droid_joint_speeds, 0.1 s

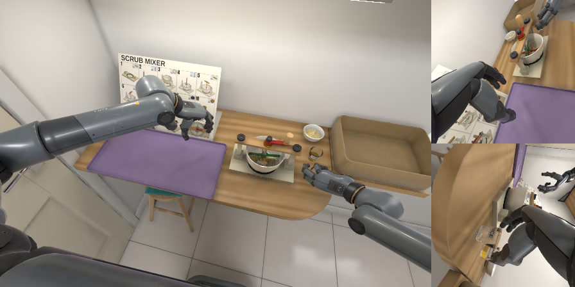R joints 14 68 -59 101 57 10 -71, 560 -267 58, 85 -2 -52, 3 100 1, 61, tips 16 8 124, 27 85 125, 6 86 125, -13 40 66. L joints 34 64 -49 112 65 -48 4, 561 166 170, -2 0 -100, -68 73 1, 62, tips 16 -7 123, 27 -86 125, 6 -86 125, -13 -40 66. Torso joints 803. Base. Head 11 53. Camera 124 15 710, 59 12 -80, 20 -98 0

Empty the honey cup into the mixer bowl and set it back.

[-0.19, -0.01, 0.83, 0.34, 0.13, -0.82, 0.20, 0.35, 0.000, 0.000, 0.000, 0.000, 0.000, 0.000, 0.000, 0.000, 0.000, 0.000, 0.000, 0.000, 0.01, -0.01, 0.00, -0.01, 0.01, 0.00, -0.01, 0.35, 0.000, 0.000, 0.000, 0.000, 0.000, 0.000, 0.000, 0.000, 0.000, 0.000, 0.000, 0.000, -0.001, 0.000, 0.000, 0.00, 0.00, 0.00]
